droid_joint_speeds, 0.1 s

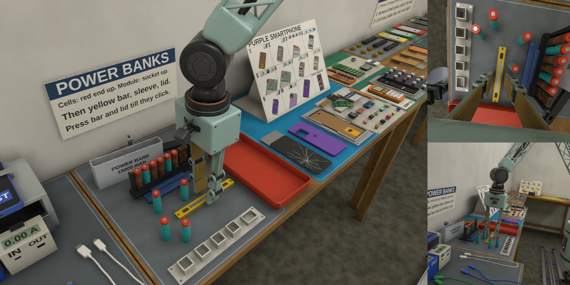R joints -34 39 107 0 34 124, 649 412 37, 0 0 -100, 100 0 0, 36. Torso joints 155. Camera 249 767 597, 58 -54 -61, -67 -74 3

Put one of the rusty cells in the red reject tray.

[0.00, -0.22, -0.08, 0.00, 0.30, 0.00, 0.80, 0.000]
